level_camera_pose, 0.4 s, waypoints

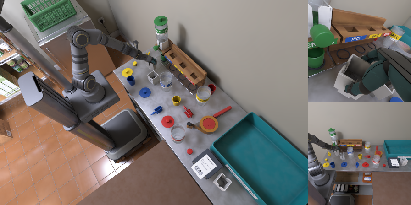R -136 961 815, 17 93 34, 90 0 -44, 53, tips 13 7 105, 18 72 105, 3 73 105. Base. Camera 1082, -11 89 45, 99 12 0
R466740454517593534590500456053t500500500i500500500m500500500 B500500500

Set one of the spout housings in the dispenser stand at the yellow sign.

R493714437525593527574500433038t501521497i500487499m500491499
